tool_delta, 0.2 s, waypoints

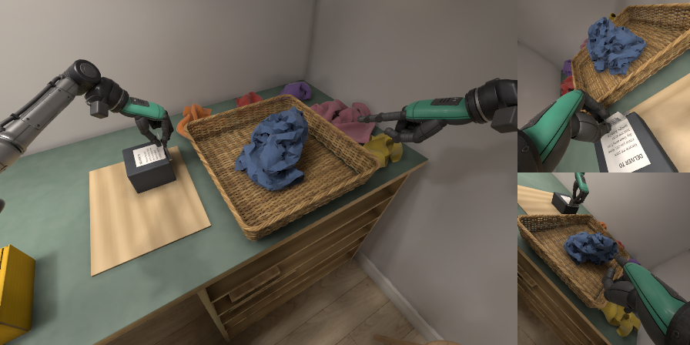R 302 325 381, -7 100 7, -70 -10 70, 0, tips 30 83 85, 27 146 94, 5 41 65, -10 38 58, -14 29 74. L -271 408 508, -1 100 -1, -88 -1 -47, 0, tips 15 -40 124, 24 -51 126, 6 -51 124, -10 -40 63, -21 -39 57. Base. Head 0 41. Camera 1338, 0 72 69, 100 0 0

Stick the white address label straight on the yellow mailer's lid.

R500500500t500500500i501500499m500500500r500499500l504501498 L500505487500500500501t502485495i498507497m500505497r500500498l501500498 B500500500
